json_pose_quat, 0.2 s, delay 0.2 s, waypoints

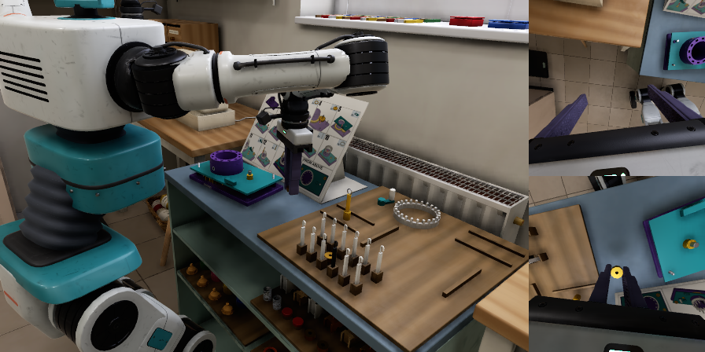R 420 -247 789, 0 0 -100, 58 81 -1, 23. L 398 324 1007, 0 0 -100, 0 -100 0, 128. Base. Camera -358 -750 1236, 73 55 -41, 61 -79 1
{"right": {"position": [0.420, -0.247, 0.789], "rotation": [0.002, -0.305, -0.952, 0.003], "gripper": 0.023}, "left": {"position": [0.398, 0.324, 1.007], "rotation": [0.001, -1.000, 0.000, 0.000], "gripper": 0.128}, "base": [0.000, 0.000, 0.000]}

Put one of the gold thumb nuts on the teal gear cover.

{"right": {"position": [0.473, -0.168, 0.799], "rotation": [-0.002, -0.032, -0.999, 0.000], "gripper": 0.009}, "left": {"position": [0.399, 0.323, 1.007], "rotation": [0.000, -1.000, 0.000, 0.000]}}
